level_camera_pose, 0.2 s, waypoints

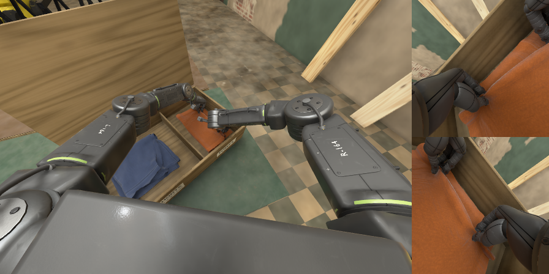R 73 605 422, -3 100 -6, 51 7 86, 0, tips 13 31 105, 18 43 106, 3 43 107, -11 39 102, -23 40 91. L -32 604 556, -5 100 -4, -79 -7 -61, 1, tips 13 -29 104, 18 -42 106, 3 -42 106, -11 -39 103, -24 -40 91. Base. Head 8 58. Camera 637, 0 85 53, 100 0 0
R518651356497600494551507586000t500500500i500500500m500500500r500500500l500500500 L492651389495600496421493439001t500500500i500500500m500500500r500500500l500500500 B500500500 E500500

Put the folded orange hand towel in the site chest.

R518650356498600496551504586000t507546466i497474485m503483490r500499500 L492650389497600497421496439000t508455470i495529482m502517490
